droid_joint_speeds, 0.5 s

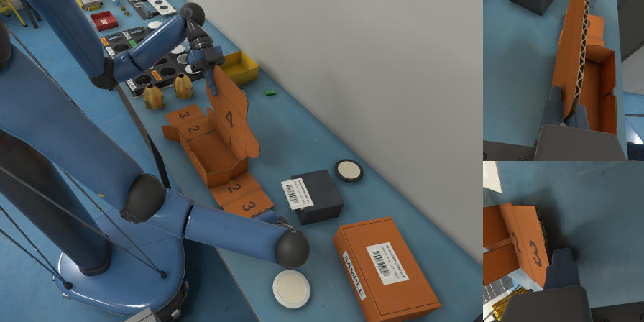R joints 29 24 61 38 -111 -37, 490 -297 818, -9 70 -70, 19 -68 -71, 0. L joints 1 5 118 49 -104 -53, 465 57 991, 14 -73 -67, -96 -26 7, 7. Torso joints 695. Base. Camera 344 -687 1578, 16 61 -77, 97 -25 0

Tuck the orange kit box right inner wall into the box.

[-0.07, -0.32, 0.68, 0.10, 0.08, 0.26, 1.00, 0.00, 0.00, 0.00, 0.00, 0.00, 0.00, 0.99, 0.000, 0.000, 0.000, 0.000]
